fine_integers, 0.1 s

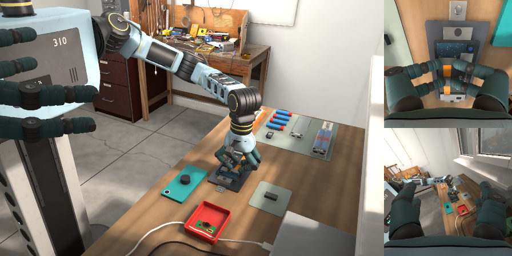R 454 -185 430, 14 98 -11, 94 -17 -28, 112, tips 19 -66 131, 19 66 131, -19 66 131, -19 -66 131. L 486 283 19, 0 0 -100, -100 -7 0, 17, tips 19 16 109, 19 -17 109, -19 -11 107, -19 11 107. Base. Camera 740 -343 531, -48 73 -49, 83 55 1
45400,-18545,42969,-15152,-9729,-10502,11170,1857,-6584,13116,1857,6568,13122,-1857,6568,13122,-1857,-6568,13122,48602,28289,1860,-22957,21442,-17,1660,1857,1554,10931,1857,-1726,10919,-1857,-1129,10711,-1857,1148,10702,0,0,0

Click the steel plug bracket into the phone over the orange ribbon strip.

45387,-18546,42968,-15156,-9733,-10506,11170,1857,-6583,13116,1857,6567,13123,-1857,6567,13123,-1857,-6567,13123,48605,28341,934,-22958,21443,-13,177,1857,1332,10792,1857,-1276,10693,-1857,-1156,10695,-1857,1125,10685,-14,-19,1
